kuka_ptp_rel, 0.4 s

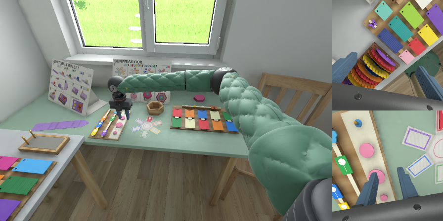R joints 84 32 -94 89 -96 83 -91, 853 -104 63, 0 -1 -100, -54 -84 1, 36. L joints -60 79 89 125 102 -116 27, 435 613 378, 0 0 -100, 0 -100 0, 110. Torso joints 560. Head -25 37. Camera 139 -33 624, 72 -34 -60, -43 -90 1

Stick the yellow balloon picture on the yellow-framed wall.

R: PTP_REL {A1 -0.31, A2 -8.12, A3 0.52, A4 -3.37, A5 -0.32, A6 0.58, A7 4.27}
L: PTP_REL {A1 0.02, A2 0.03, A3 0.03, A4 0.06, A5 0.04, A6 -0.03, A7 0.09}
